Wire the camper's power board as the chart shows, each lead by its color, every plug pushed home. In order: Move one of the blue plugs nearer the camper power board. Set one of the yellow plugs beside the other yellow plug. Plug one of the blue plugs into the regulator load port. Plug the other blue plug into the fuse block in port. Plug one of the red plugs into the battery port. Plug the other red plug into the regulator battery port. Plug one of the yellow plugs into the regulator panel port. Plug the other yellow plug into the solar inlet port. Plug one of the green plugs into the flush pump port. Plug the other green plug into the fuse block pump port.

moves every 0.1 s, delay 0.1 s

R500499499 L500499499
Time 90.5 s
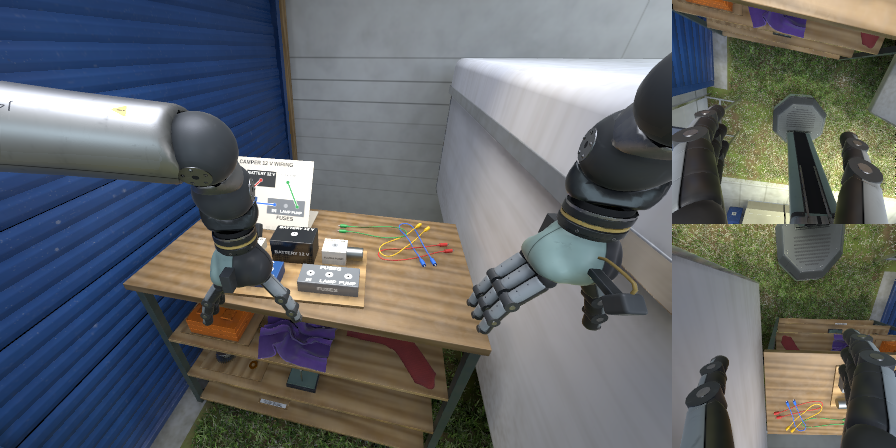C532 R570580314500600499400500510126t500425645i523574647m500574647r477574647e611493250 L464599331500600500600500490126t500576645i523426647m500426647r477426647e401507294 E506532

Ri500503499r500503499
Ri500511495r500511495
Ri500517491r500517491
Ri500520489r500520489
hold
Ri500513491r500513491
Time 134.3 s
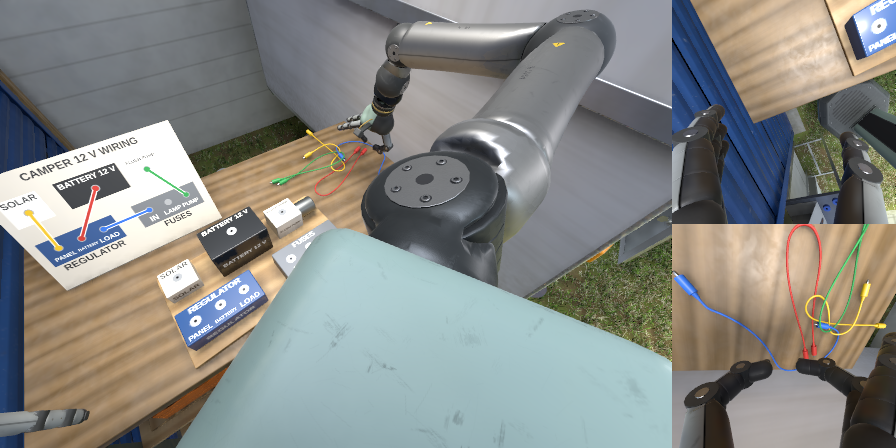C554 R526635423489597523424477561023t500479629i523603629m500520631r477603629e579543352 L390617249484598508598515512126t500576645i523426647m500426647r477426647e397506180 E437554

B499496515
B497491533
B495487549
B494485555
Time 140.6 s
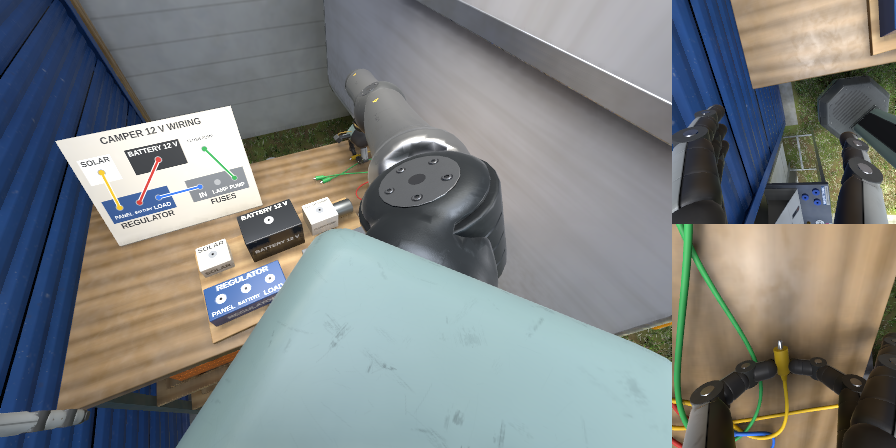C554 R519671451493599512454486588010t500484630i523603629m500512631r477603629e522574370 L390617249484598508598515512126t500576645i523426647m500426647r477426647e397506180 E437554

R501501497t500514491i500494505m500478485r500494505
Rt500515491i500494505m500477484r500494505
Ri500494505r500494505
R500500498i500494505r500494505
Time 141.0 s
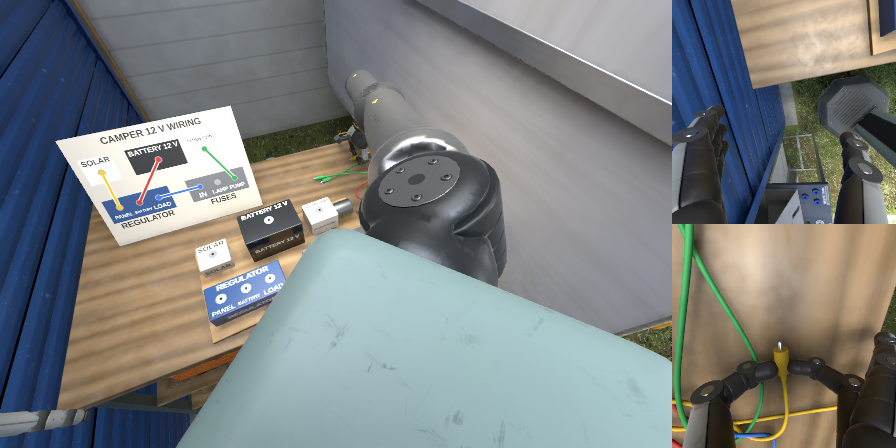C554 R519671451493599512454486588007t500485628i523596634m500511630r477596634e521575370 L390617249484598508598515512126t500576645i523426647m500426647r477426647e397506180 E437554

Ri500493505r500493505
R500500498i500493505r500493505
R500501498
Ri500495503r500495503
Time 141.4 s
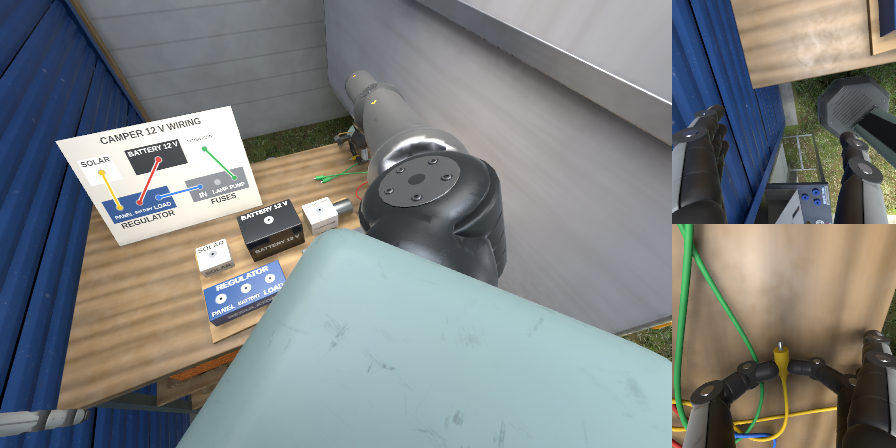C554 R519672451494599512454486588007t500486628i523589640m500511630r477589640e521575370 L390617249484598508598515512126t500576645i523426647m500426647r477426647e397506180 E437554

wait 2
Ri500498501r500498501
hold
Ri500498501r500498501
hold
Ri500510493r500510493
Ri500513491r500513491
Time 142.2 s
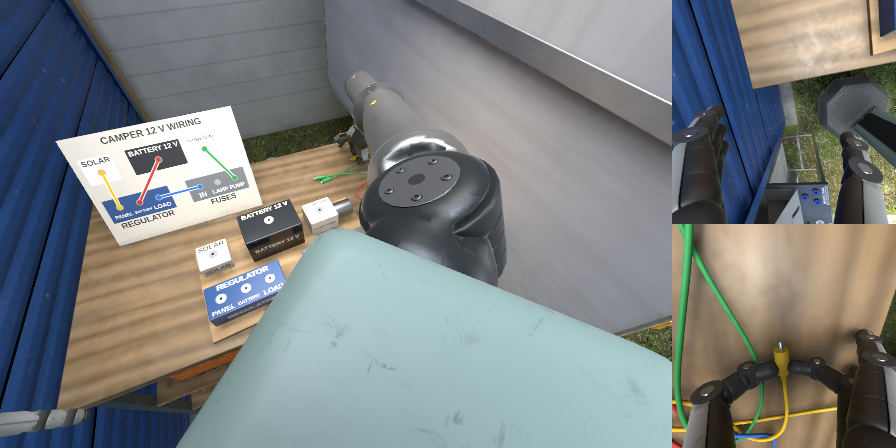C554 R519672451494599512454486588007t500486628i523585642m500511630r477585642e521575370 L390617249484598508598515512126t500576645i523426647m500426647r477426647e397506180 E437554

Ri500513491r500513491
Ri500512490r500512490
Ri500509493r500509493
hold
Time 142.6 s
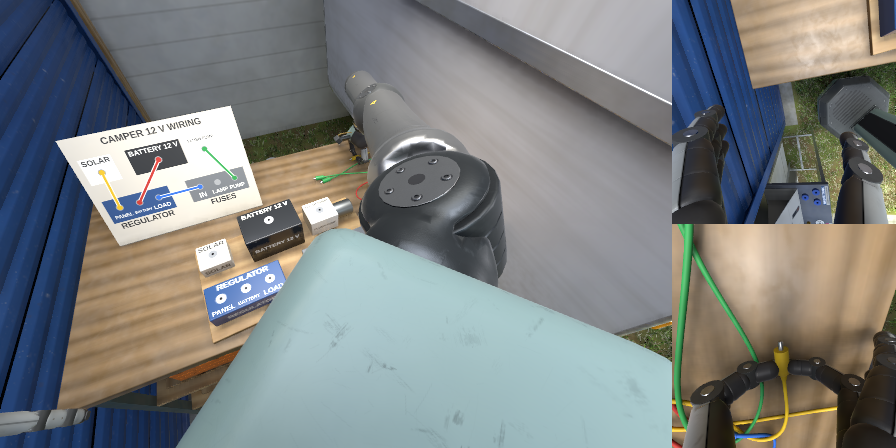C554 R519672451494599512454486588007t500486628i523599632m500511630r477599632e521575370 L390617249484598508598515512126t500576645i523426647m500426647r477426647e397506180 E437554

hold
hold
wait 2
R500496498
R500490498
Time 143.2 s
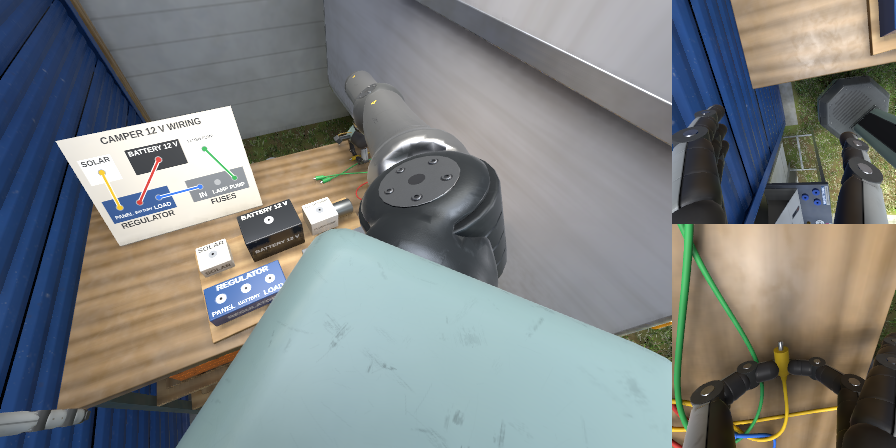C554 R519671451494599512454486588007t500486628i523604628m500511630r477604628e521575370 L390617249484598508598515512126t500576645i523426647m500426647r477426647e397506180 E437554

R501485498e503493501
R502482498501500499500e501493502
R503482497501500498500e504492502
R504484496501499498500e511492501
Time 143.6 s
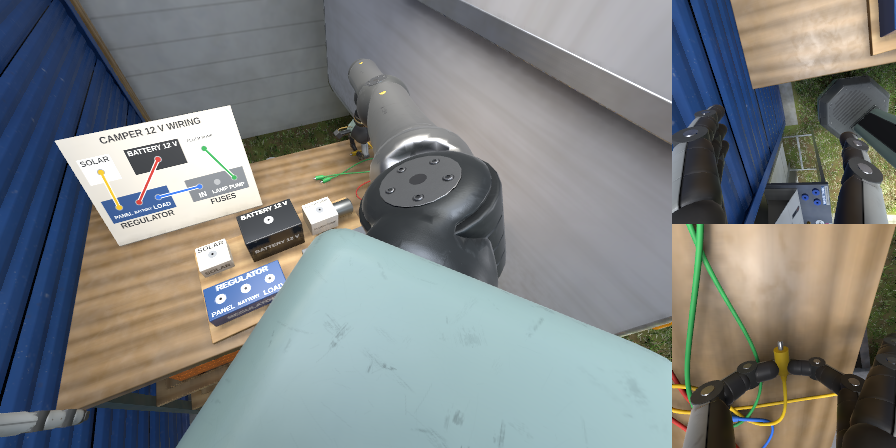C554 R519665451495599513454486588007t500486628i523604628m500511630r477604628e523571371 L390617249484598508598515512126t500576645i523426647m500426647r477426647e398506180 E437554

R506484496501498497500e523490501
R509482497502499495500e530490500
R511479498503499493500e528488498
R513475498504498492500e525487497
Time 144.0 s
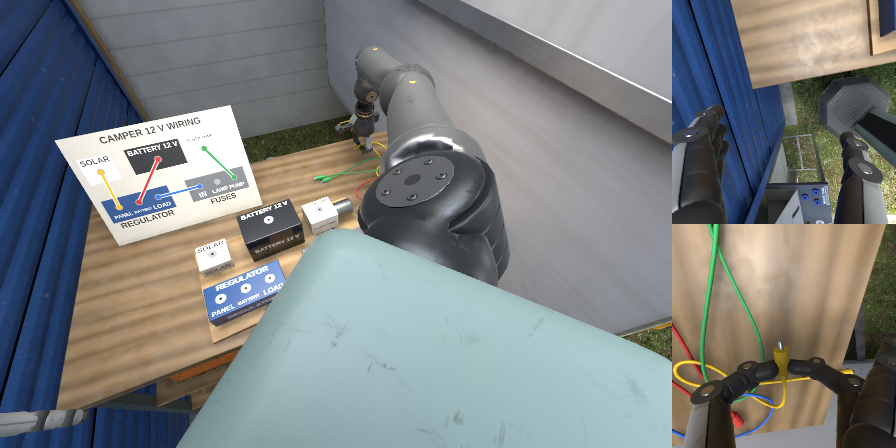C554 R523657451502599516451487586007t500486628i523604628m500511630r477604628e536565370 L390616249484598508598515512126t500576645i523426647m500426647r477426647e398505180 E437554

R514471498505497491500e523484498
R516467499506497491500
R515465498506497492500
R515463498507496493500
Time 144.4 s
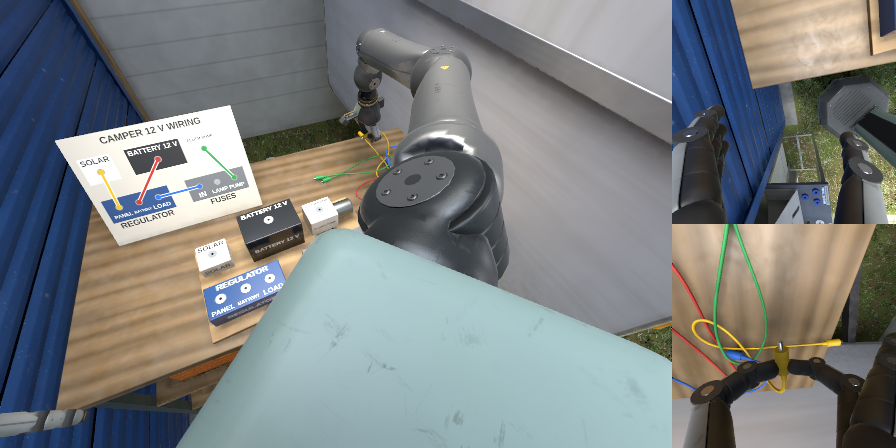C554 R529646452513596523446487583007t500486628i523604628m500511630r477604628e545559369 L390617249484598508598515512126t500576645i523426647m500426647r477426647e398506180 E437554

R514461499508496495500
R514458499509496496500
R512457498510495497500
R511456498510495498500
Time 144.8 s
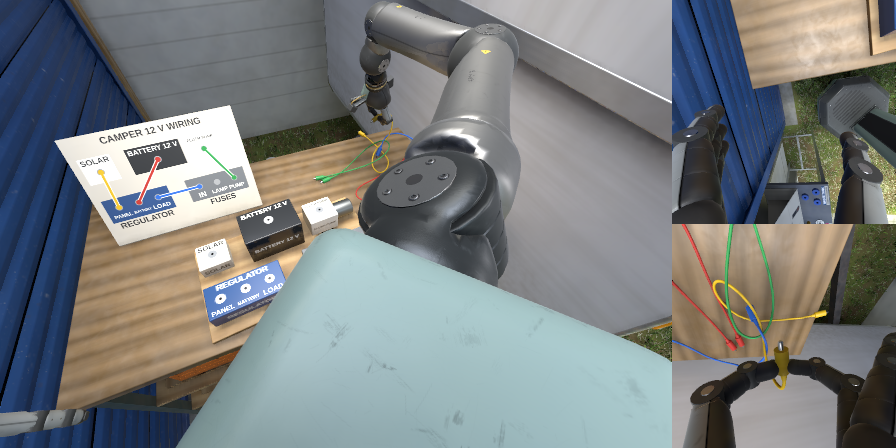C554 R534629452518591536440481578007t500486628i523604628m500511630r477604628e558551365 L390616249484598508598515512126t500576645i523426647m500426647r477426647e397506180 E437554

R510455498510495498500
R509455498510495498500
R507456498510495498500
R506456498510496498500
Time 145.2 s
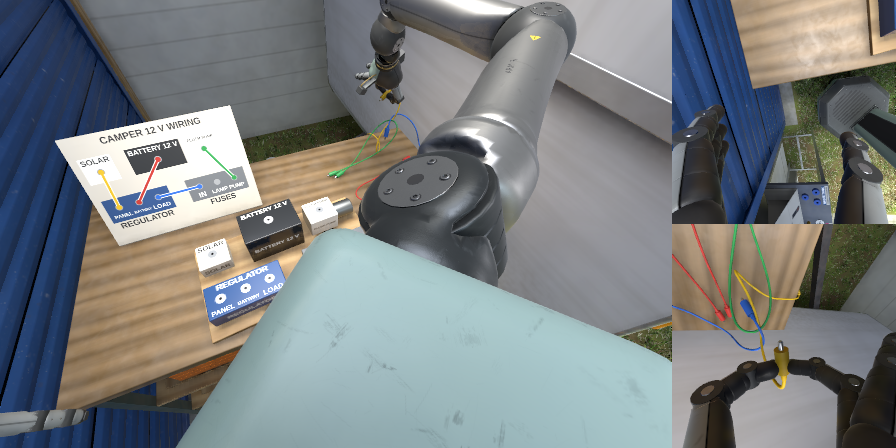C554 R538607452516583553433470568007t500486628i523604628m500511630r477604628e572541357 L390616249484598508598515512126t500576645i523426647m500426647r477426647e397506180 E437554

R506454498510496498500
R505455497509496497500
R504455497509496497500
R502455497509496497500e509485488
